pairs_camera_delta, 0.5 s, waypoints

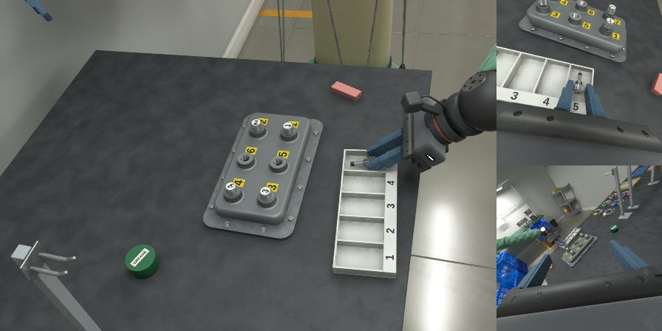R -312 -307 925, 65 67 -36, -74 67 -9, 110. L 220 -13 907, -65 39 66, 19 -75 63, 23. Camera 718, -15 -66 -74

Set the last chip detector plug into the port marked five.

R: position x=+0 y=+0 z=+0 rotation rx=-0.1 ry=+0.0 rz=+0.0 | L: position x=+1 y=+1 z=+0 rotation rx=+0.0 ry=+0.0 rz=-0.1
